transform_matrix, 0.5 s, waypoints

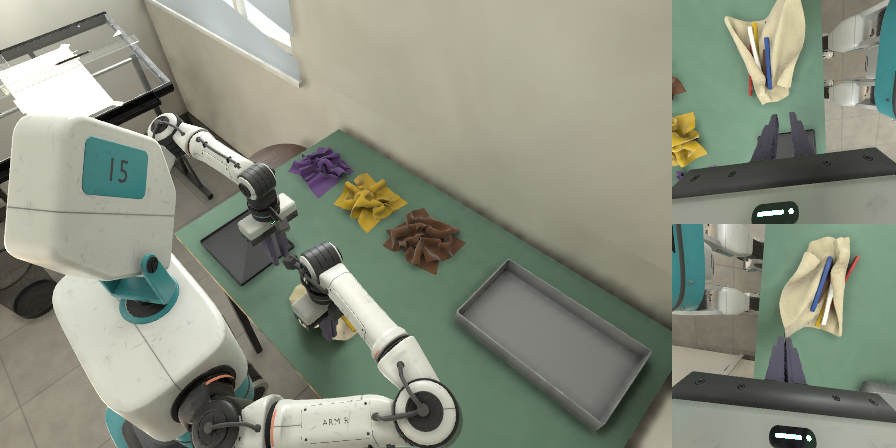R 317 -156 144, -4 0 -100, 100 1 -4, 2. L 359 74 169, 0 0 -100, -100 -1 0, 21. Base. Camera 82 -532 1025, 40 52 -76, 74 -67 -7
right matrix: -0.007 0.999 -0.041 0.317 1.000 0.007 -0.001 -0.156 -0.001 -0.041 -0.999 0.144; gripper: 0.002
left matrix: 0.007 -1.000 -0.001 0.359 -1.000 -0.007 -0.003 0.074 0.003 0.001 -1.000 0.169; gripper: 0.021
base: 0.000 0.000 0.000

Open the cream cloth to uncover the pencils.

right matrix: -0.008 0.994 -0.107 0.279 1.000 0.008 0.002 -0.159 0.003 -0.107 -0.994 0.082; gripper: 0.003
left matrix: 0.007 -1.000 -0.001 0.373 -1.000 -0.007 -0.003 0.072 0.003 0.001 -1.000 0.152; gripper: 0.036
